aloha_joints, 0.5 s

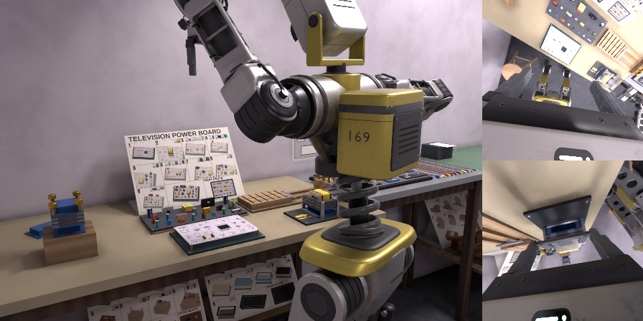R joints 89 100 -130 86 -29 62 -121, 265 -448 75, 23 70 -67, -95 32 0, 96. L joints 142 1 -120 60 -33 98 -132, 441 10 492, 0 0 -100, 0 -100 0, 110. Torso joints 463. Base. Camera -434 782 489, 68 -70 -22, -72 -70 -2
[2.473, 0.025, -2.099, 1.043, -0.583, 1.711, -2.307, 1.00, 1.552, 1.751, -2.274, 1.509, -0.513, 1.079, -2.119, 0.87, 0.463, 0.000, 0.000, 0.000]

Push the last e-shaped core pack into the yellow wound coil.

[2.473, 0.026, -2.099, 1.044, -0.583, 1.711, -2.307, 1.00, 1.550, 1.738, -2.290, 1.534, -0.488, 1.044, -2.129, 0.78, 0.463, 0.000, 0.000, 0.000]
